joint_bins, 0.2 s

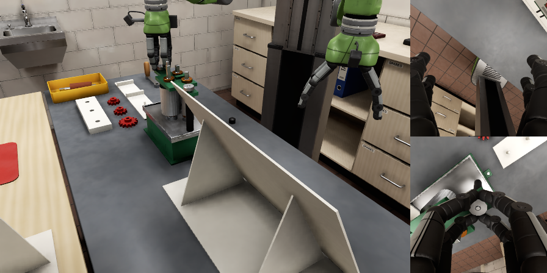R joints -6 -11 85 36 122 145 -89, 517 -153 1060, -1 0 -100, -80 -60 1, 0, tips 19 -7 147, 18 7 147, -18 6 147, -18 -9 146. L joints 20 -20 84 52 112 157 -160, 455 337 1059, 0 0 -100, 32 -95 0, 126, tips 18 74 147, 18 -74 147, -18 -74 147, -18 74 147. Torso joints 824. Base. Camera 1094 508 1345, -65 -56 -52, -65 76 -1

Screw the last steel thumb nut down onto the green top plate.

128 132 114 144 117 142 194 0 128 134 125 128 121 124 128 121 124 128 136 125 128 128 128 128 128 128 128 255 128 128 128 128 128 128 128 128 128 128 128 128 128 128 128 128
